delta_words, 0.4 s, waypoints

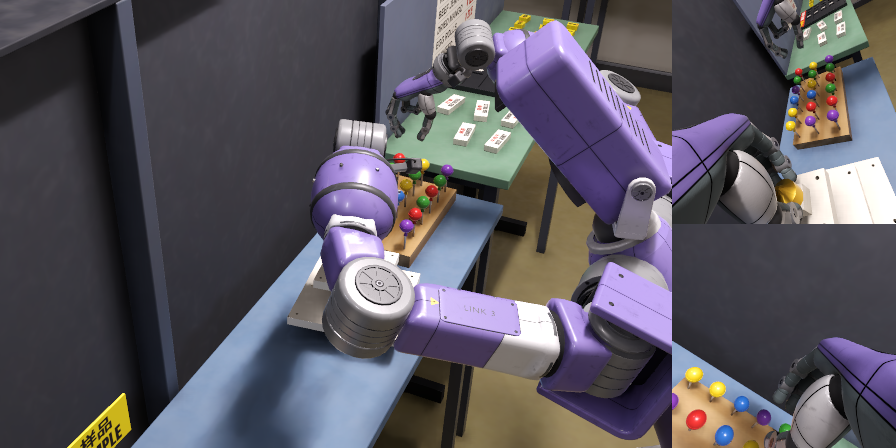R 158 762 1473, 0 100 0, -90 0 44, 28, tips 15 25 124, 24 68 125, 6 68 125, -10 40 66. L 50 766 1164, 0 100 -1, 6 -1 -100, 19, tips 16 -30 124, 24 -63 125, 7 -65 125, -11 -43 55. Camera 980, 1 55 83, 100 -2 0

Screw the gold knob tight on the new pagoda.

R down 1 open 1t500500500i500500500m500500500r500500500 L away 1 tipaway 1 cw 24 tipright 1 open 2t500501500i500499500m500499500r500500500
